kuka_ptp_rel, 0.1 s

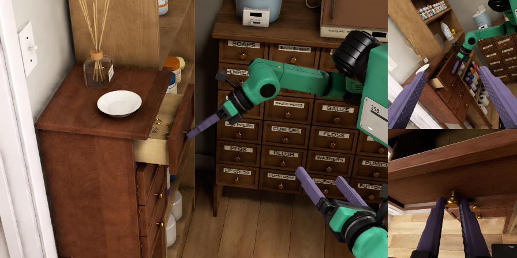R joints -42 15 54 131 -138 54 31, 361 -453 20, 72 -36 -59, -65 -65 -40, 21. L joints 45 35 -13 95 134 -93 104, 429 59 254, -32 -95 -7, -85 32 -43, 80. Torso joints 773. Camera 1131 664 1016, -46 -67 -59, -82 57 0

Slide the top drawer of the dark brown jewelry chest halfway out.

R: GRIP(44.2)
